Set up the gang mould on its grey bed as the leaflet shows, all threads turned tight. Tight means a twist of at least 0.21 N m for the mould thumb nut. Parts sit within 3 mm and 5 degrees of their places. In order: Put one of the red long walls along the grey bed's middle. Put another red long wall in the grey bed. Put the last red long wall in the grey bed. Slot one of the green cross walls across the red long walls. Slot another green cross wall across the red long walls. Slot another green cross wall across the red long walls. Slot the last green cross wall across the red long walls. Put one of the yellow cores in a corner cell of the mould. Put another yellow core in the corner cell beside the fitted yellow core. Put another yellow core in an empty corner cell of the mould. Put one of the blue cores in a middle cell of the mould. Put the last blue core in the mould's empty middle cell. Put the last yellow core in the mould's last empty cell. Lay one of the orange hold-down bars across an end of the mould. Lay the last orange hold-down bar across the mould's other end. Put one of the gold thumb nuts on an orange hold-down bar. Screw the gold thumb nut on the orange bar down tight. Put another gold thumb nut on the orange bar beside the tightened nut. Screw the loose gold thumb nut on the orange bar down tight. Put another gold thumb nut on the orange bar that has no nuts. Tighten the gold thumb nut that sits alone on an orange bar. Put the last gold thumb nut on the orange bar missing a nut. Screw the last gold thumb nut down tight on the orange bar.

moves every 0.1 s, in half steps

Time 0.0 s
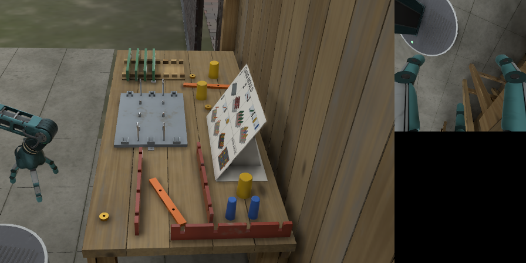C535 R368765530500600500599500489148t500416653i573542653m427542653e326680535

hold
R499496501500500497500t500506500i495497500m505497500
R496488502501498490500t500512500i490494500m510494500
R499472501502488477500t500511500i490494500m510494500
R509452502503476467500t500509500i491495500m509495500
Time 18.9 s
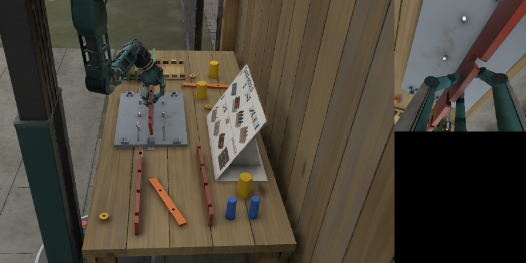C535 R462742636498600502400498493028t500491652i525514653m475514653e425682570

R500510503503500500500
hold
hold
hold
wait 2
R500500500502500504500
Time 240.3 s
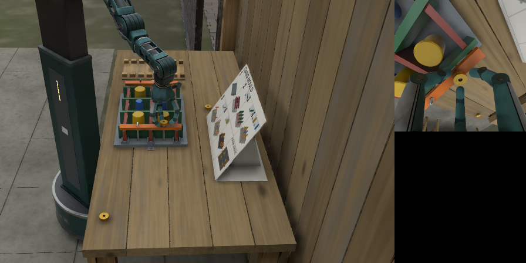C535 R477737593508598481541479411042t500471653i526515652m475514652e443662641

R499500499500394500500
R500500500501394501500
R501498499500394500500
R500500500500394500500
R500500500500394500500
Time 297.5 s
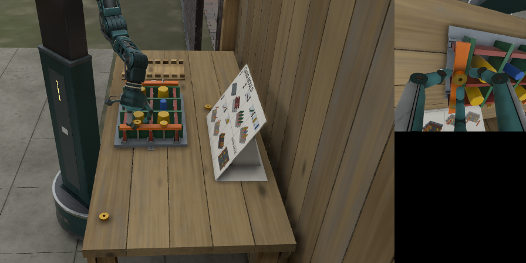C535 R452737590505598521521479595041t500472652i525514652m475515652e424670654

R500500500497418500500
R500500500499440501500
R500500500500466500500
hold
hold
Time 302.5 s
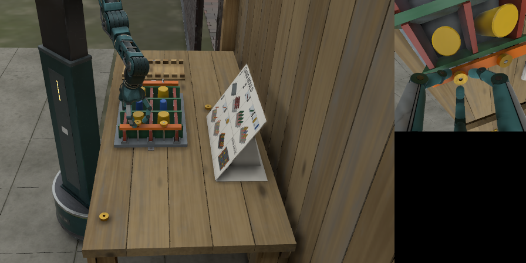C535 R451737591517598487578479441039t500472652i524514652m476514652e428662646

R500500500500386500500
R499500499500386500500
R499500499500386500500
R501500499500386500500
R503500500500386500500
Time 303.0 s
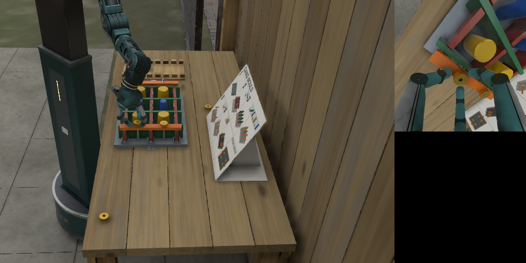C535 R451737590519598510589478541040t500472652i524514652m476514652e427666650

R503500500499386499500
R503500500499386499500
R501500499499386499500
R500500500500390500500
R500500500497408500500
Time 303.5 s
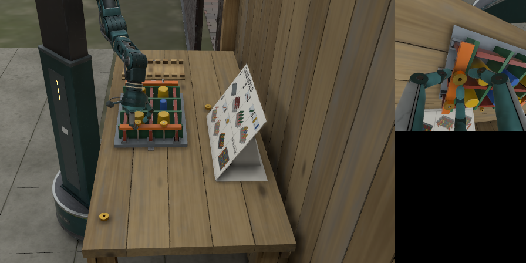C535 R452737591502598522508478597040t500472652i524514652m476514652e424670654

R500500500499432499500
R500500500500462500500
hold
hold
hold
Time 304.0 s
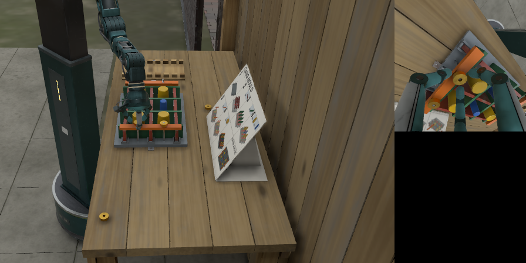C535 R452737590495598520476479595040t500472652i524514652m476514652e423671655

R499500501500502500500t500506500i496498500m504498500
R499500501500506500500t500511500i491495500m509495500
R500500500500514500500t500512500i491495501m510494501
R500500500500522500500t500502499i498499499m502499499
R499500501500540500500t500504497i496498497m505497497
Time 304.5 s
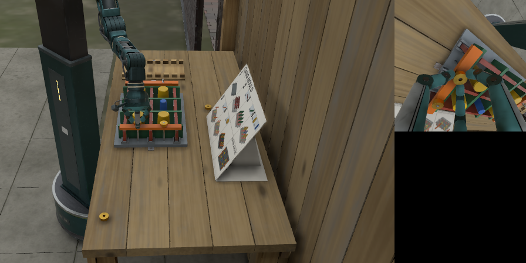C535 R452737590498598521489479597027t500478653i519511653m481511653e423671655

R496502502500562500500t500508495i491495494m510494493
R496500502501586501500t500510495i489494494m511494494
R494500503501604501500t500511496i489493495m511493495
R494500503500612500500
R496500504500612500500m511493495
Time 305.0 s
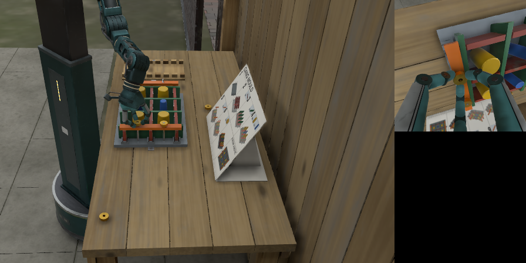C535 R451738590515598515568479570024t500480652i518510651m482510652e425669653

R497500506501612501500
R497500506501614501500
R500500506501614501500
R500500506501612501500
R500500506500612500500
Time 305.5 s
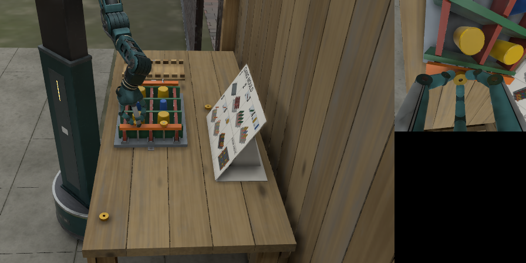C535 R451738591520598494594479475024t500480652i518510651m482510652e428664648

R502500504501614499500
R502500504501614499500
R503500503501612501500
R503500503501612501500
R504498501500614500500
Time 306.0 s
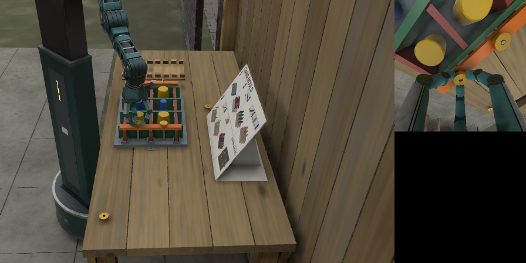C535 R451738591504598480524480405024t500480652i518510651m482510652e427661644

R503500500499614499500
R503500500499612499500
R504498498500614500500
R503500497500610500500
R501500499499592499500
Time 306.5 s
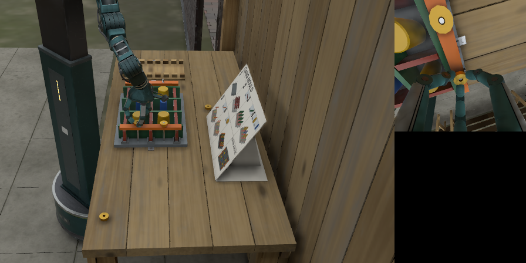C535 R452738591485598486431479431024t500480652i518510652m483510651e424664646

R501498499499568499500
R500498500500538500500t500508497i491494496m509494496
R500500500t500506498i493495497m507496497
Rt500506497i492495496
Ri492495496
Rt500505498i494496497m505497497
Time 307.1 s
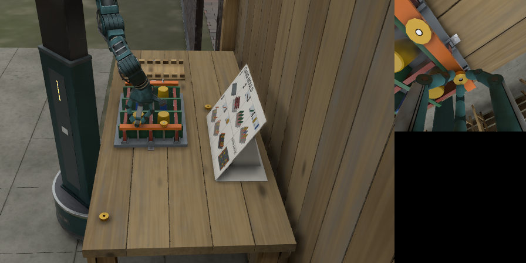C535 R452738591482598490416479450025t500480652i518511652m483510652e423666648

R500500500500494500500t500502499i498499499m502499499
R500500500500482500500t500499500i501500500m499500500
R499500501500462500500t500499500i501501500m499501500
R499500501500440500500t500498500i502501500m499501500
R497500500500414500500t500498500i502501500m498501500
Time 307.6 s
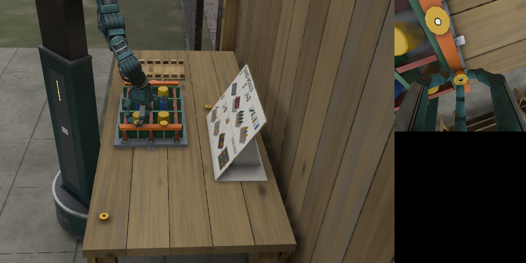C535 R452738591487598484439479423029t500478652i521512652m481511652e424665647

R497500500500394500500t500494500i505503500m495503500
R497498503500386500500t500494500
R497498503501386499500t500495500i503502500
R497498500501386499500t500498500
R499500499500386500500
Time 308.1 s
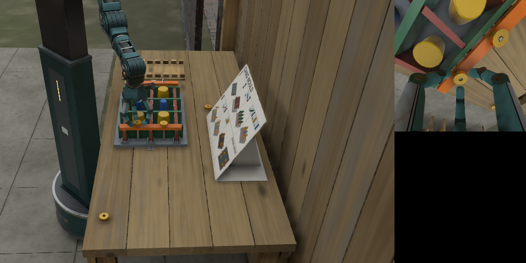C535 R451737591509598481537479409041t500471652i525514652m476514652e426661644

R499500499500386500500
R499498499500386500500
R500500500499386501500
R500500500499386501500
R500500497500386500500
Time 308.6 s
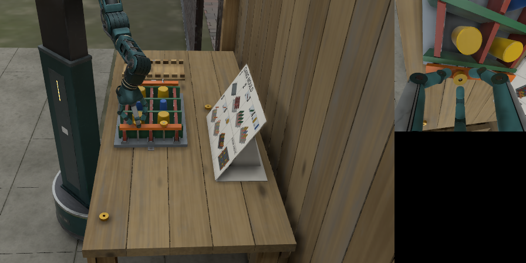C535 R451737591521598498597479489041t500471652i525514652m476514652e428664648

R500500497500386500500
R501500499500386500500
R503500500500386500500
R503500500500386500500
R503500500499386499500
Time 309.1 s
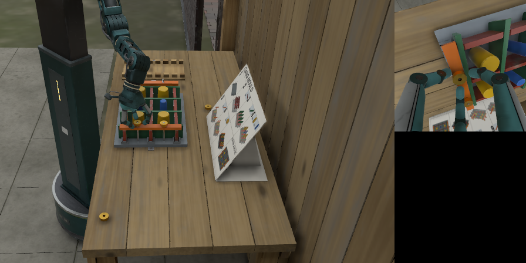C535 R452737591512598518556478580041t500471652i525514652m476514652e426668652

R500500500499386499500
R500500500499390499500
R501500499499408499500
R500500500500432500500
R500500500500462500500
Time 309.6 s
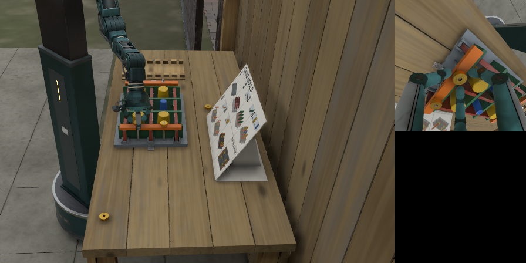C535 R452737590495598521478478595041t500471652i525514652m476514652e423671655

hold
R499500501500498500500
hold
hold
R500500500500502500500t500503500i498499500m501499500
R500500500500506500500t500508500i494496500m506496500
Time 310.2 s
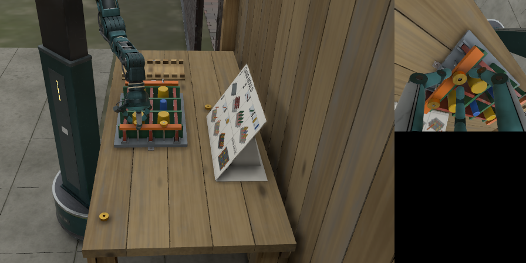C535 R451737591495598521476479595040t500472652i524514652m476514652e423671655

R500500500500514500500t500512500i490494500m509495500
R500500500500522500500t500510500i491495500m509495500
R497500500500540500500t500502499i497498499m502499499
R497502503500562500500t500505496i493496495m506497496
R497502503501586501500t500507495i490494493m509495494
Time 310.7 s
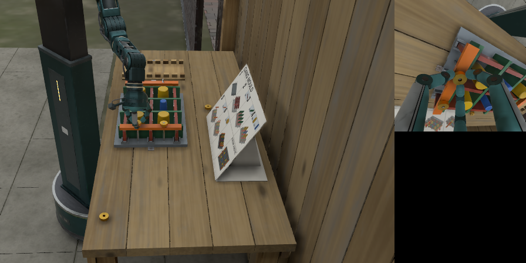C535 R451737590502598521507479597026t500478653i518510652m482511652e423671655

R497500503501604501500t500506497i494496496m506496496
R497500503499612501500m506496497
R497500503499612501500t500507497i493496497m508495496
R497500503500614500500t500508497i491495496m509494496
R497500503501614501500t500509496m510494495
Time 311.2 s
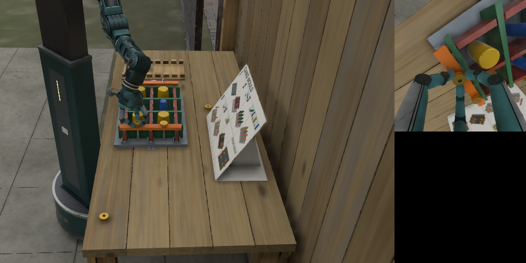C535 R451738591519598509587479545025t500479652i517510651m482510651e426667652

R499500501501614501500
R500498503500612500500
R500498503500612500500i491494495m510494495
R500498503501614499500
R500498503501614499500
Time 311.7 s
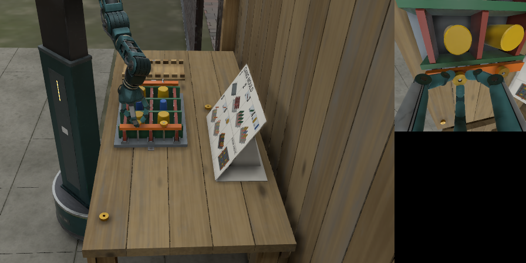C535 R451738591518598488581479446025t500480651i517510651m482510651e428662646

R500498503501614501500
R501498501501614501500
R501498501500612500500
R501498501499612499500
R500498500499614499500
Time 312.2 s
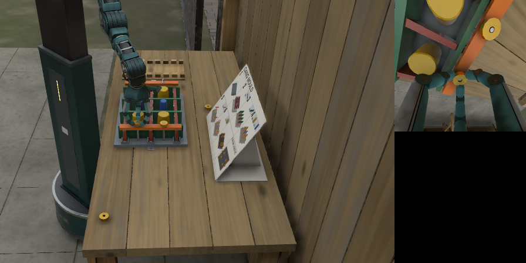C535 R452738591498598479493479402025t500480651i518510651m482510651e426662645

R500498500500614500500
R500498500500610500500
R500498500499594499500
R500498500499570499500
R499498501499538499500
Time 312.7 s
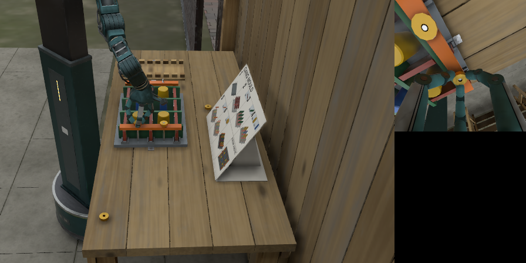C535 R452738591482598489419479444025t500479651i518510651m483510651e423665647

R500498503499514499500
hold
hold
R500500503497492500500t500506498i492495497m507495497
R500500503497482500500t500502499i497498499m502498499
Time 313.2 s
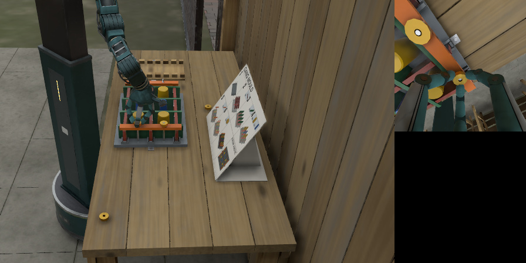C535 R452738591482598490417480448025t500480651i518510651m483510651e423666648

R497500503500460500500t500499500i501500500m499500500
R497500503500438500500t500499500i501501500m499501500
R499500501497412500500t500498500i501501500m498501500
R497498500497394500500t500498500i501501499m497501500
R497498500500388500500t500496500i502501500m497502500
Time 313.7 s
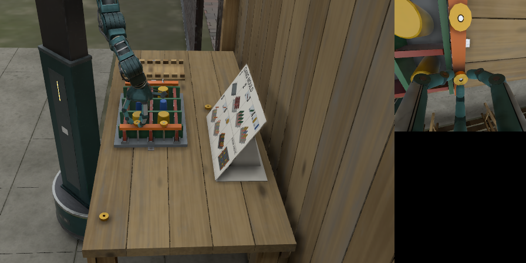C535 R451738591493598480465479409030t500477652i521512652m480511651e425663646

R499498499500386500500t500497500i502501500
R499498499500386500500
R497500500500386500500t500498500i502501500m498501500
R499498499500386500500m497501501
R499498499500384500500t500498501i502501501
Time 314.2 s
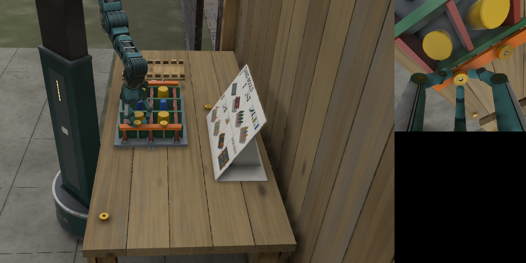C535 R451738591514598484563479426037t500473652i523513652m477513651e427661645

R499500499500386500500m498501501
R500502500500386500500
R501500499499386501500t500499500
R501500499499386501500
R501500499500386500500
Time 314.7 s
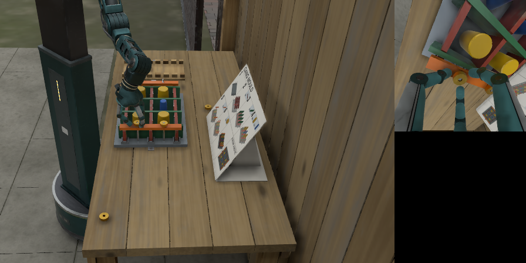C535 R451738591521598505596479520040t500471652i525514653m476514652e427666650

R501500499500386500500
R501500499500386500500
R501500499500386500500
R501498499499386499500
R501500501499390499500
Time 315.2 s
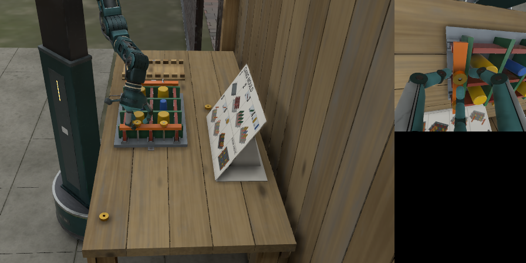C535 R452737590506598521528478594040t500471652i524514653m476514652e424670654

R501500501499408499500
R500500500500430500500
R499500499500462500500
hold
R499500501500498500500
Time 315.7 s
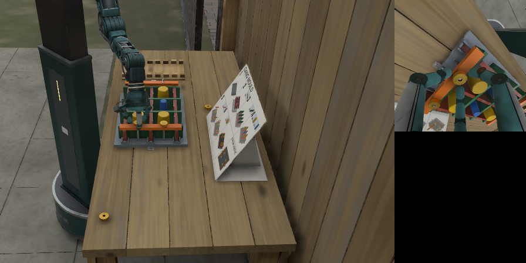C535 R451737590495598520476479595040t500471652i524514653m476514652e423671655

hold
hold
R500500500500504500500t500503500i497498500m502499500
R500500500500506500500t500508500i492496500m507496500
R500500500500512500500t500512500i490494500m510494500
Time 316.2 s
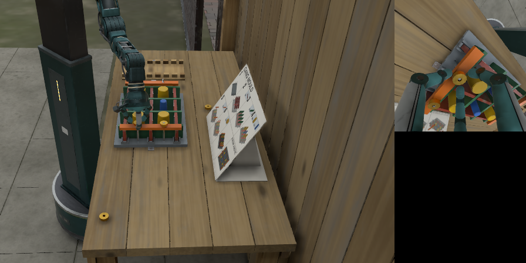C535 R451738591495598521478479595035t500474652i522513653m478513652e423671655

R500500500500522500500t500502500i497498499m502499500
R499500501500542500500t500504498i495497497m505497498
R497500503500562500500t500507495i490494493m509495494
R497500503500584500500t500507497i492495496m508496496
R497500503501604501500
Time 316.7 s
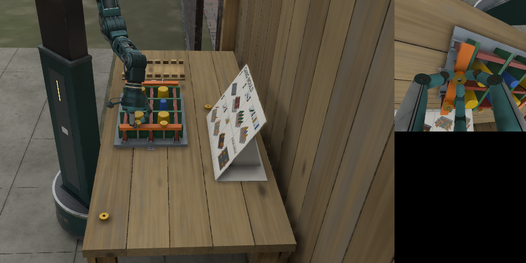C535 R451738591506598520524479595025t500478652i517510651m482510651e424670655

R497500503501612501500t500507497i492495497m508495496
R499500501500614500500t500508497i491495496m510494495
R499500501499614501500t500509496i490494495m511493494
R500500503501612501500
R500500503501612501500
